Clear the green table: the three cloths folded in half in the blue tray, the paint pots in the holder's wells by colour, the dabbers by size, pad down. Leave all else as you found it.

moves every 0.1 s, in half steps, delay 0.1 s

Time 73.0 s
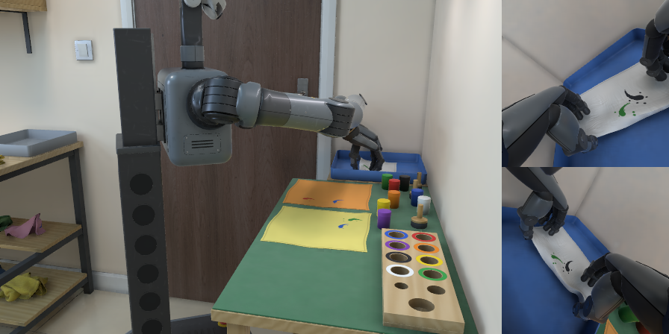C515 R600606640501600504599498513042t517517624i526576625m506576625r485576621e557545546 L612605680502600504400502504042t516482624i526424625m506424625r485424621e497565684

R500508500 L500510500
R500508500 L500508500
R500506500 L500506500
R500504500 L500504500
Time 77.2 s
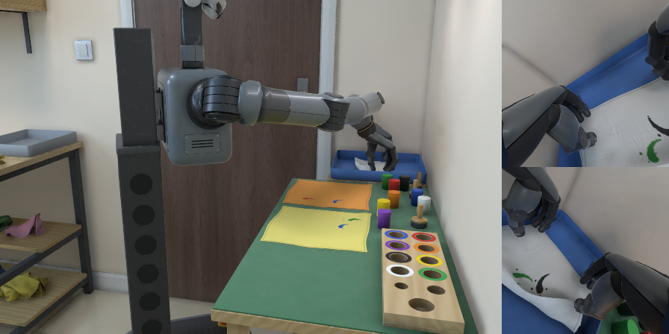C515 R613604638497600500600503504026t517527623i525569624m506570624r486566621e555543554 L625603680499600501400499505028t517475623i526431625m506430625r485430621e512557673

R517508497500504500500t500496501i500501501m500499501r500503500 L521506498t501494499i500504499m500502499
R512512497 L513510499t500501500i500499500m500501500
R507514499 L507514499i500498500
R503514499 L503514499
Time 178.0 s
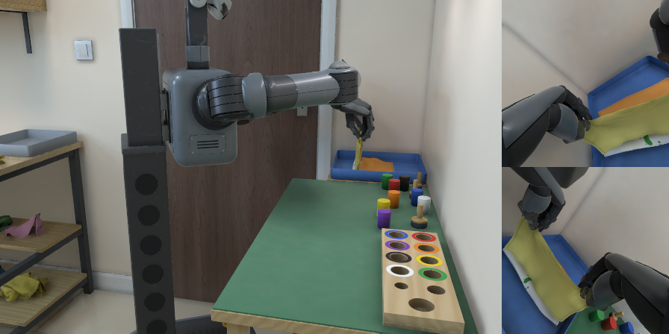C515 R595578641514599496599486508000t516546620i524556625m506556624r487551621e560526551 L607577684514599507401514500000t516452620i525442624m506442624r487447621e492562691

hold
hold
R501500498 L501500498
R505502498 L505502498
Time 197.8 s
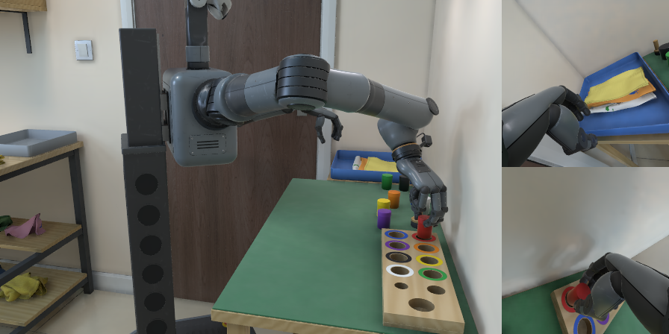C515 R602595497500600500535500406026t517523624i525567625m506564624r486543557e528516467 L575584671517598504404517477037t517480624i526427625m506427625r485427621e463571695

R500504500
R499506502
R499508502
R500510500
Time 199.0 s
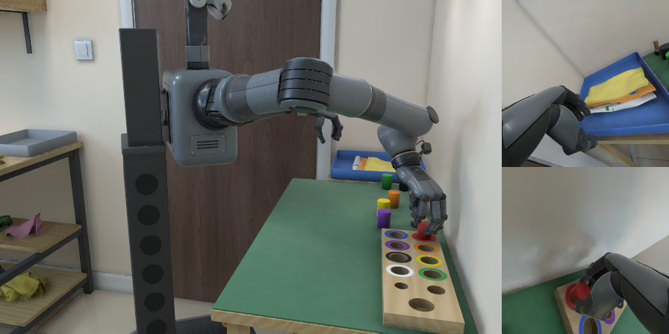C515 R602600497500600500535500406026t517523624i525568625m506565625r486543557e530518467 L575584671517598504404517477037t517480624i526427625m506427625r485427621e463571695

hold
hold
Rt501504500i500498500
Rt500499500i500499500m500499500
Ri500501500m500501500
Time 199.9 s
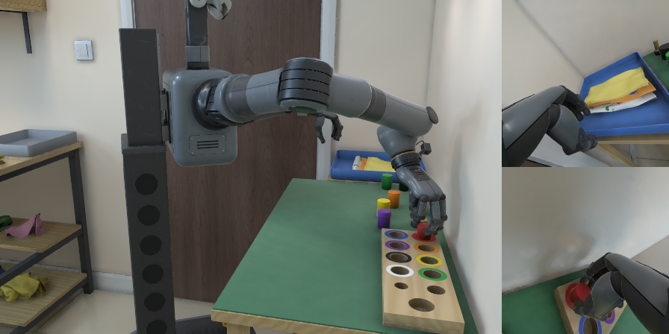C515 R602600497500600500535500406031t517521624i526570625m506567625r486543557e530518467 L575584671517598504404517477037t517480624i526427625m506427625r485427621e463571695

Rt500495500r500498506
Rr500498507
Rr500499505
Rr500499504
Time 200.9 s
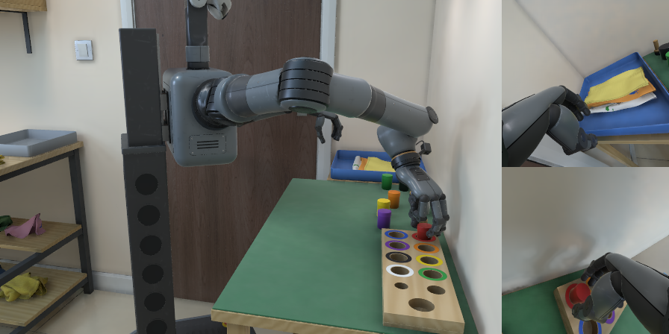C515 R602600497500600500535500406046t517516624i526578625m506578625r487540566e530518467 L575584671517598504404517477037t517480624i526427625m506427625r485427621e463571695

R500486500
R500472500
R501460503
R503456517
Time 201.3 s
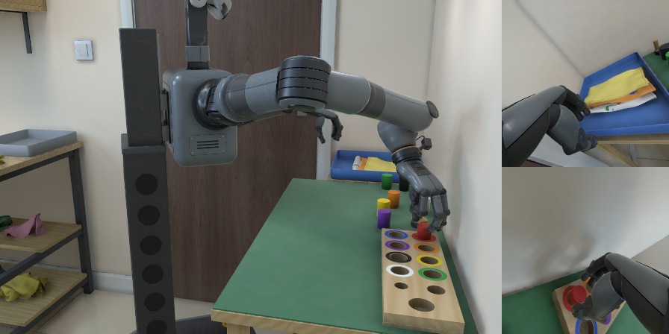C515 R602596497500600500535500406045t517516624i526578625m506578625r487540566e529517467 L575584671517598504404517477037t517480624i526427625m506427625r485427621e463571695

R507458534
R517476560
R524494583
R527504597
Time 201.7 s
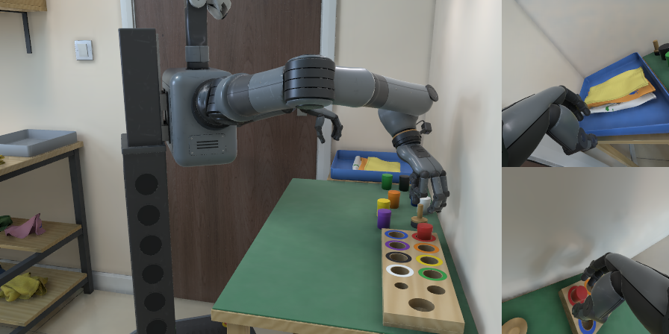C515 R605589506500600500535500406045t517516624i526578625m506578625r487540566e532517469 L575584671517598504404517477037t517480624i526427625m506427625r485427621e463571695

R528504600
R528502600
R526502599e559512570
R526504599
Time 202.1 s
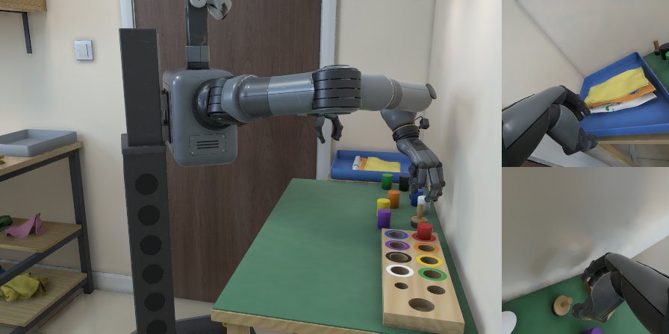C515 R611590528500600500535500406045t517516624i526578625m506578625r487540566e547522481 L575584671517598504404517477037t517480624i526427625m506427625r485427621e463571695

R525504597
R524504589
R522502582
R520502573
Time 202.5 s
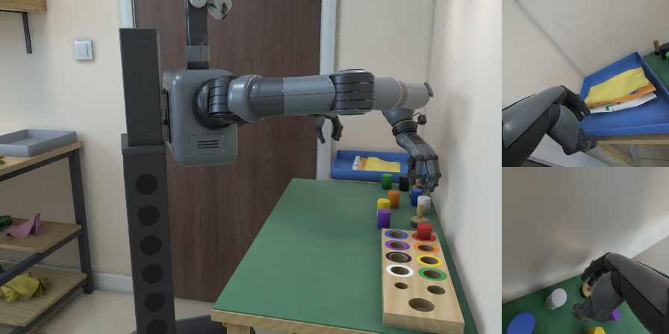C515 R616590546500600499535500406045t517516624i526578625m506578625r487540566e557525498 L575584672517598504404517477037t517480624i526427625m506427625r485427621e463571695

R517502565
R515502555
R512502547
R510502537
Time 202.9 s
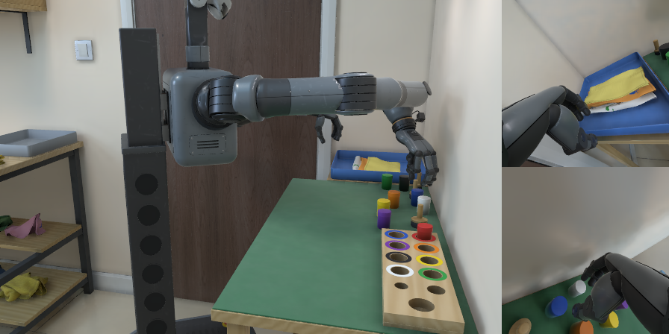C515 R620591562500600499535499406045t517516624i526578625m506578625r487540566e562527512 L575584672517598504404517477037t517480624i526427625m506427625r485427621e463571695

R507500529
R504500520
R503500512
hold
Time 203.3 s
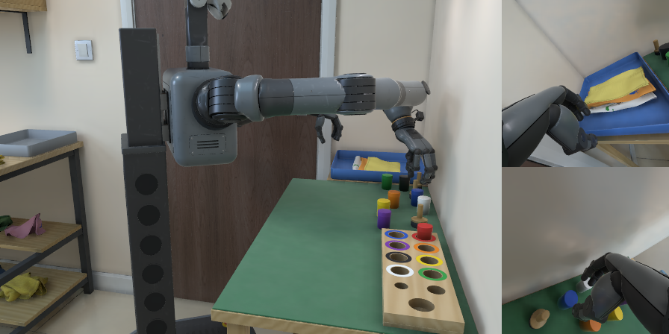C515 R621591568500600499535499406045t517516624i526578625m506578625r487540566e563528519 L575584672517598504404517477037t517480624i526427625m506427625r485427621e463571695

hold
hold
R500504500
R500510500
R502518501
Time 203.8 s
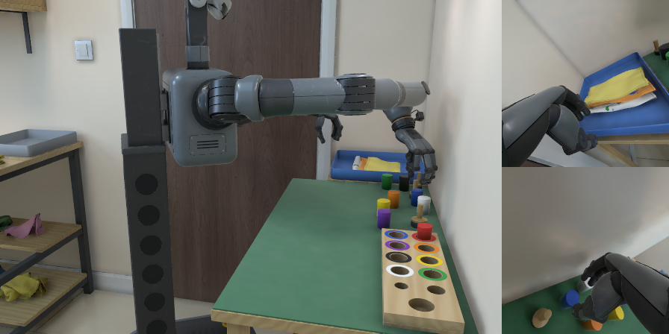C515 R622591568500600500535500406045t517516624i526578625m506578625r487540566e563528519 L575584671517598504404517477037t517480624i526427625m506427625r485427621e463571695

R502524501
R500526500
R501526498
R501524498
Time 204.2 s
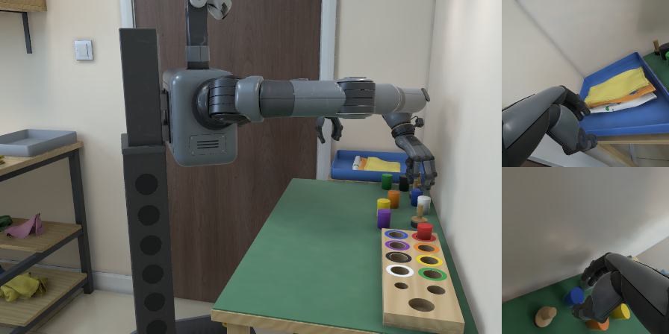C515 R622597568500600499535499406045t517516624i526578625m506578625r487540566e564530520 L575584671517598504404517477037t517480624i526427625m506427625r485427621e463571695

R500520500
R499514502
R500512500
R500508500
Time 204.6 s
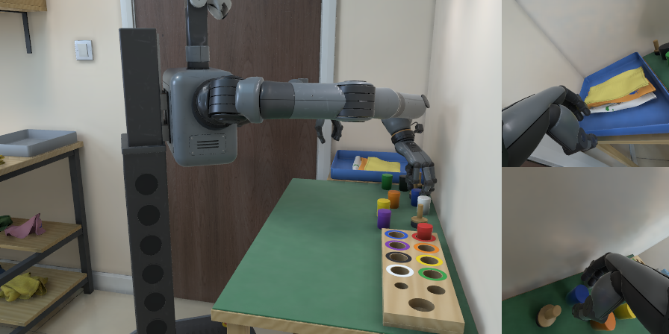C515 R622601568500600499535500406045t517516624i526578625m506578625r487540566e564532521 L575584671517598504404517477037t517480624i526427625m506427625r485427621e463571695

R500506500
hold
hold
Rt500503500i500497500m500497500
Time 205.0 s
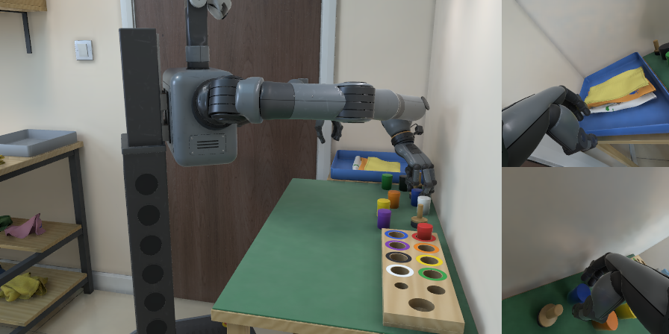C515 R622602568500600499535499406045t517516624i526578625m506578625r487540566e564533521 L575584672517598504404517477037t517480624i526427625m506427625r485427621e463571695

Ri500498500m500498500
Rt500508499i500496499m500496499r500501498
Rt501512498i500494499m500495499r500500497
Rt500502500i500497500m500498500r500500501
Rt500502501i500496501m500496501
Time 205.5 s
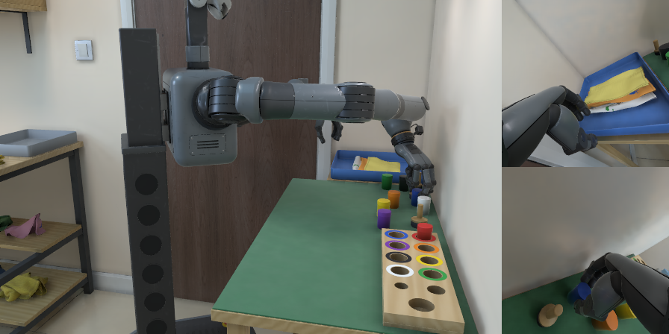C515 R622602568500600500535500406033t517523623i526573624m506573624r487540565e564533521 L575584671517598504404517477037t517480624i526427625m506427625r485427621e463571695

Rt499496501i500501501m500496501
Rt500498500i500501500m500495500
Rm500494500
Rm500495500
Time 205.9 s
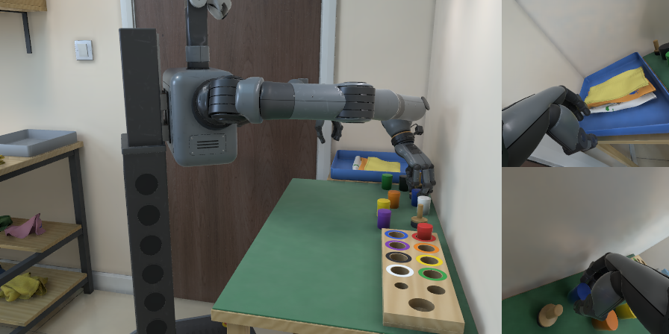C515 R622602568500600500535500406032t517522624i526572625m506569625r487540567e564533521 L575584671517598504404517477037t517480624i526427625m506427625r485427621e463571695

Ri500501500m500495500
Rt500504499i500498499m500499499
Rt500508499i500496500m500499499r500500497
Rt500507499i500497500
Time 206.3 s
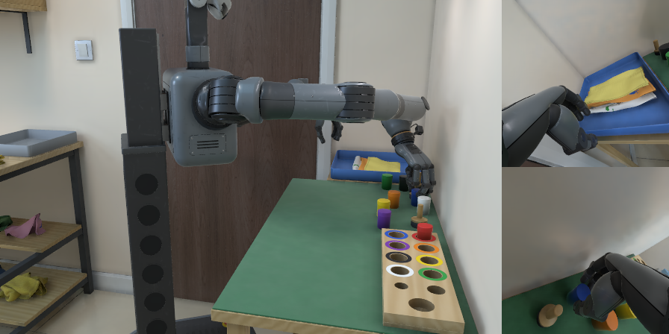C515 R622602568500600500535500406030t517522623i526572624m506565625r487540567e564533521 L575584671517598504404517477037t517480624i526427625m506427625r485427621e463571695

Rt500504500i500498500r500500497
Rt500504500i500498500m500496499r500500497
Rr500500497
Rt500506499i500498499m500495498
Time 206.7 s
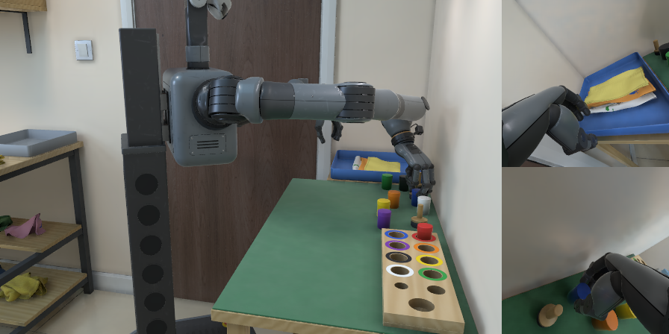C515 R622602568500600500535500406027t517524624i526569625m506566625r487540562e564533521 L575584671517598504404517477037t517480624i526427625m506427625r485427621e463571695

Rt500507498i500498499m500495498r500501498
Rr500501498
Ri500498500r500501498
Rt500507499r500501498
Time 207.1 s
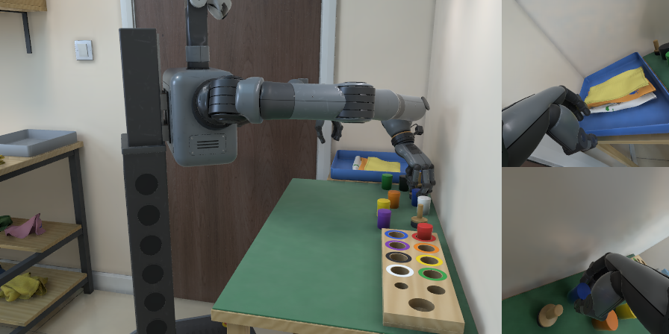C515 R622602568500600500535500406026t517524623i526569624m506565625r487541560e564533521 L575584671517598504404517477037t517480624i526427625m506427625r485427621e463571695

hold
hold
R500494500
R498488499
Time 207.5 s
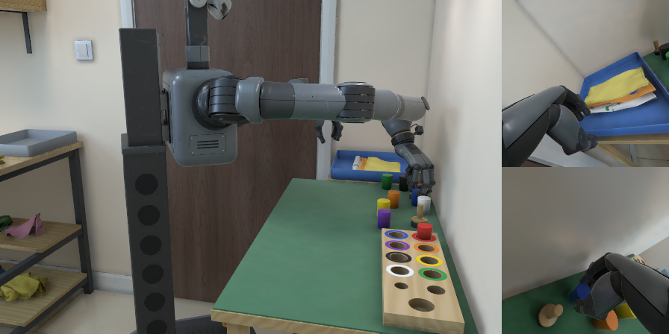C515 R622602568500600500535500406026t517524624i525569624m506565625r487542558e564533521 L575584671517598504404517477037t517480624i526427625m506427625r485427621e463571695

R497476501r500501499
R497466501
R497454501
R496444498
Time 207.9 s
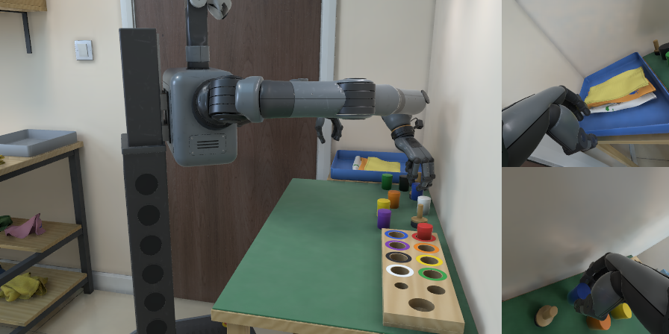C515 R622596568500600500535500406026t517524624i525569624m506565625r486543557e564531520 L575584671517598504404517477037t517480624i526427625m506427625r485427621e463571695

R490440487
R482444472
R472464446500498500500e484460438
R464488425500496500500
